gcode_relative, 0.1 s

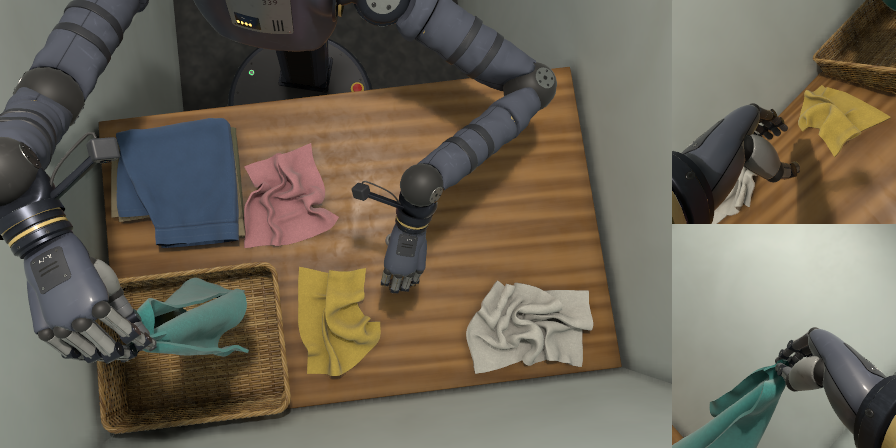R 685 8 611, 54 45 -71, 54 46 70, 0, tips 19 48 121, 23 61 127, 3 54 125, -12 50 122, -28 51 109. L 549 324 172, 17 0 -99, -99 0 -17, 54, tips 15 -12 125, 21 -81 126, 4 -81 126, -13 -82 122, -28 -84 110. Base. Camera 579 216 1169, -9 -1 -100, -15 99 0

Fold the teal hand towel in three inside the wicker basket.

T2 G91 G1 X0.0 Y0.0 Z0.0 A0.0 B0.0 C0.0 S54.2
